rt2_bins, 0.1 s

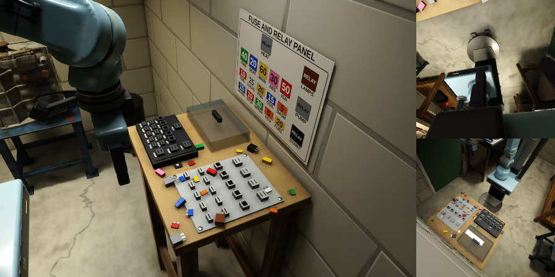R 439 -133 1166, 0 0 -100, -1 -100 0, 72. Base. Camera 425 -567 1509, 31 71 -63, 92 -40 0

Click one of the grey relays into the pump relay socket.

0 129 128 127 131 125 123 0 128 128 128
